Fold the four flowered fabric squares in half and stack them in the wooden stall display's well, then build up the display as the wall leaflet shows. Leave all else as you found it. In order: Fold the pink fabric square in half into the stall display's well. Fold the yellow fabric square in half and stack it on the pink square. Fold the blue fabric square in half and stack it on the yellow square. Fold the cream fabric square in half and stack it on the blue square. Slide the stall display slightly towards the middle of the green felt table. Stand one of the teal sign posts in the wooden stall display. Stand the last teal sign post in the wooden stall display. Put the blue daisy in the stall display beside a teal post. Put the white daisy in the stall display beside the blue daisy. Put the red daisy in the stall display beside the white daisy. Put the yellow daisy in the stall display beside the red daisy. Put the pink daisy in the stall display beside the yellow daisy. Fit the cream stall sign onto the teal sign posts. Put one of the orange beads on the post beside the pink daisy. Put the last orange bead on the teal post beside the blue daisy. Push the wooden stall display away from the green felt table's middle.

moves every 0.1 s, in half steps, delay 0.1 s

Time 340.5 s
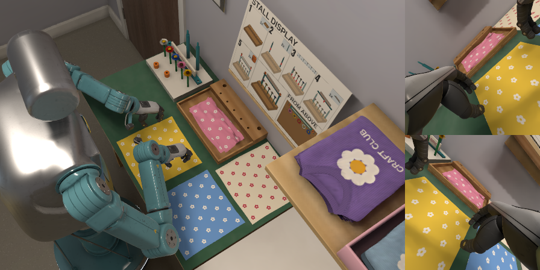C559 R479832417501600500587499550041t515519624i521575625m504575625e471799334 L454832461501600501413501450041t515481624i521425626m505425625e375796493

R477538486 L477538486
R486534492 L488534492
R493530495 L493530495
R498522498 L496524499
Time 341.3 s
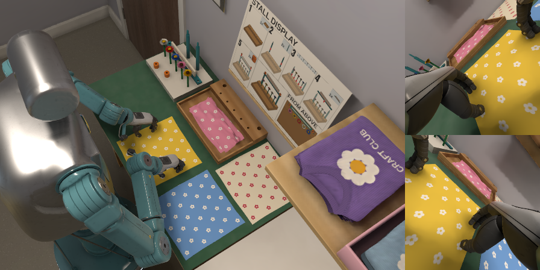C559 R474844413501600500587499550041t515519624i521575625m504575625e466801329 L448844457500600501413500451041t515481624i521425626m505425625e368798490

hold
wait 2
R500504500 L500504500
R500506500 L500506500
R498506500 L500506500
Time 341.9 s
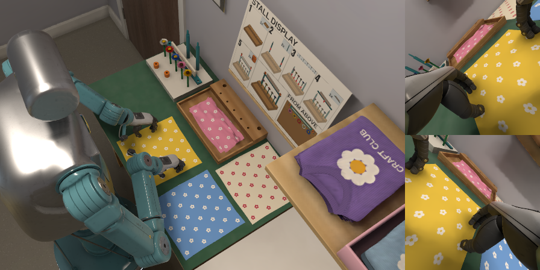C559 R474845414501600500587499550041t515519624i521575625m504575625e465801329 L448845457500600501413500451041t515481624i521425626m505425625e368798490

R500506500 L500506500
R500508500 L500508500
Lm499499500
hold
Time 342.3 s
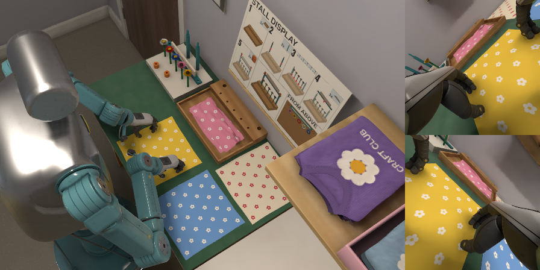C559 R473845414501600500587499550041t515519624i521575625m504575625e465801329 L449845457501600501413501451041t515481624i521426625m504426625e368798490

Rt501500500 L500506500
R500506498
hold
Li501499500
Rt501500500m501500500
Ri501500500 Lt501499501
Lm501499501
Rt501502500i500497500m500497500 Lt501497500i500502500m501502500
Rt500504500i500495500m500495500 Lt501494500i500505500m500505500
R500504500500500502500 L500504500498500500500
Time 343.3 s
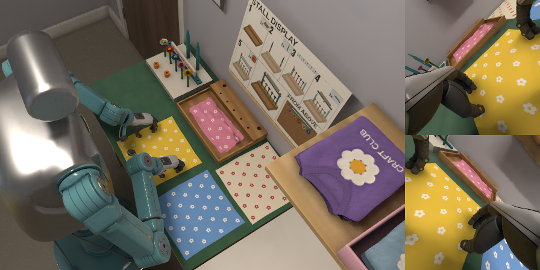C559 R474845414501600500587499550040t515519624i521574625m505574625e465801329 L449845457500600500413500451040t515481625i522426625m504426625e368798490

R500506500t500505500i500495500m500495500 Li500505500m500505500
Ri500495500m500495500 L500506502t501494500i500505500m500505500
Rt500505500i500495500 Lt500494500i500505500m500505500
R500506498498500500500i500494500m500495500 Lt500493499i500505500m500505500
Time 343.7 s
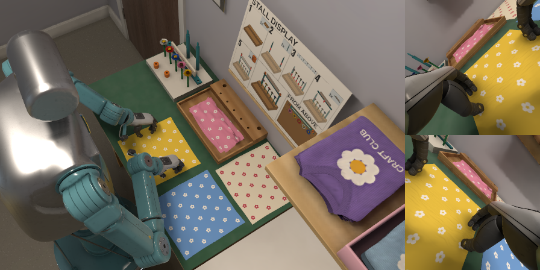C559 R474845414500600500587500550032t515521624i521569626m505568625e465801329 L449845457500600499413500451031t515477625i522432625m504432625e368798490

Rt501505500i500494500m500495500 Lt500498499i500505500m500505500
Rt500505500i500493500m500495500 Li500505500m500505500
Rt500505500i500492499m499495500 Li499506500m500505500
Rt500505500i500498499m499495500 Li499506500m500505500
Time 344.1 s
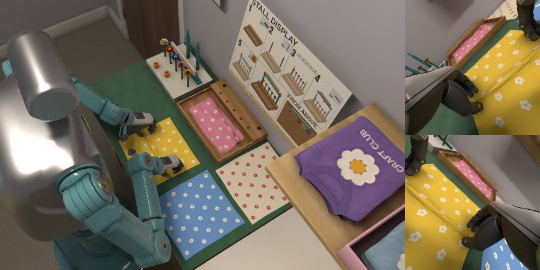C559 R474845414500600500587500550024t515526625i522565626m505563625e465801329 L449845457500600500413500451023t515475624i522437626m504437625e368798490

Rt500505500m500495500 L496508499500500502500i500507499m500505500
Rt500505500m500495500 Li500508499m500505500
Rt500506500m500495500 Li500502499m500505500
Rt500506500m500495500 Lm500505500
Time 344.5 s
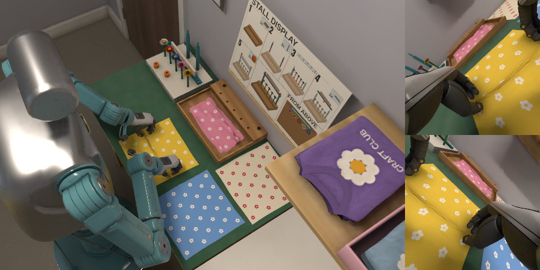C559 R473845414500600500587500550015t515530625i522563625m504557626e465801329 L449845458501600500413501450017t515475624i521442626m504443625e368798490

Rt500502499m500494499 Lm500506500
Rm500494499 Lt501494499i500504499m500502499
Rm500494500 Lt502480495i499513496m500505497
R502506500m500495500 Lt504468488i498521491m501508495
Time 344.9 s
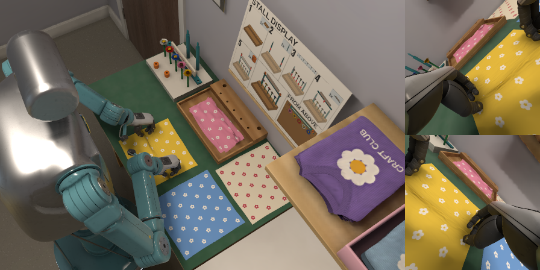C559 R473845414499600500587501550012t515531625i522563625m504551625e465801329 L449845457501600500413501451014t515474624i521443625m504448625e368798490

Rt502514496i499493498m501498498 Lt504468486i498521490m501510495
Rt503527490i499484494m501494495 Lt503474488m501508496
Rt505535484i499478491m501491494 Li495516492m500508496
Ri499484493 Lt503474488i496518491m500509496
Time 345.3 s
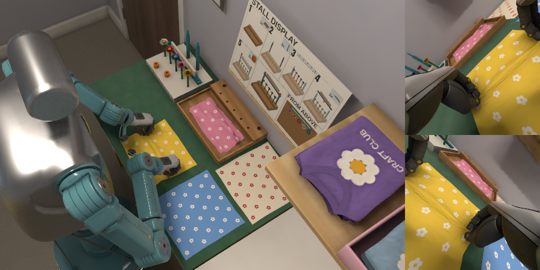C559 R473845414500600500587500550000t516540622i521555623m504549624e465801329 L449845457500600500413500451000t516462622i522450623m505451623e368798490

Lt504473487i497519490m500510496
Rt503528486i497485493m501489494 Lt504472487i497520490
Rm501489494 Li497520490m500510495
Ri499483493 Lt504471486i497521490m500510495
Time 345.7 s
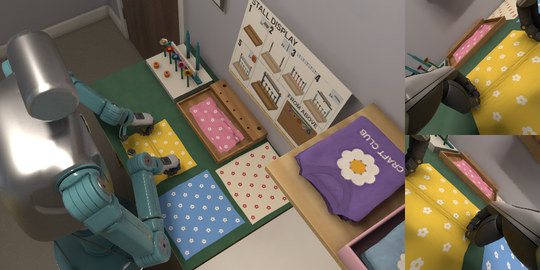C559 R473845414500600500587500550000t516541622i520555623m504548624e465801329 L449845457500600500413500451000t515462622i521451624m505452623e368798490

Rt504528486m501488494 Lt504470486m499511495
Li497521489
Rt504529485i503482492 Lt504469485i497522489m501511495
Rt504530485m501488494 Lt504468484
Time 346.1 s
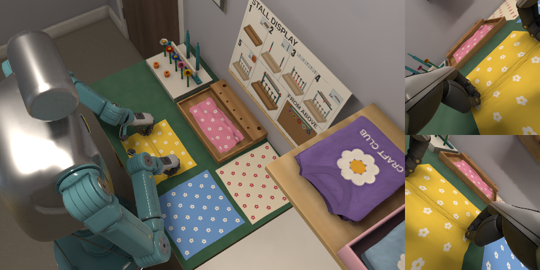C559 R473845414500600500587500550000t515541622i517555623m505548625e465801329 L449845457501600499413500451000t515463623i521452624m506454624e369798490

Rm501488493 Li497522488m500512494
Rm501487493 Lt505466484i497522487
Rt503530484i493486493 Li497522487m502510494
hold
